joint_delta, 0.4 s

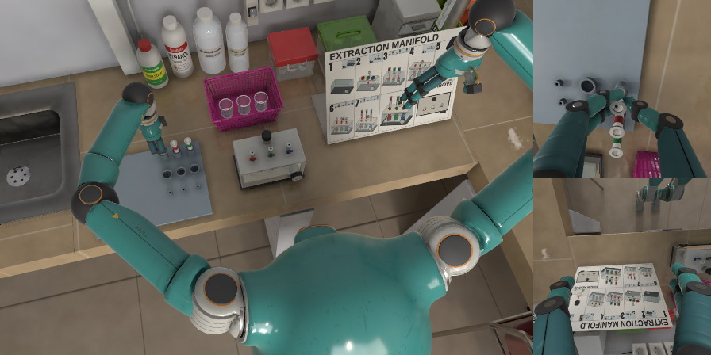R joints 133 94 -75 103 121 -115 -44, 386 -334 386, 0 1 -100, 0 100 1, 126, tips 0 -75 146, 12 74 147, -12 74 147. L joints 96 67 -78 73 -83 85 27, 576 342 76, -5 1 -100, 100 1 -5, 1, tips 0 10 145, 12 -6 146, -12 -12 146. Torso joints 434. Base. Camera -47 169 1156, 38 -10 -92, -23 -97 1

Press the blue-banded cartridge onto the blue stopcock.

R498500499501499502499500 L547513495500522541499499t500492497i500503499m500508497 T501
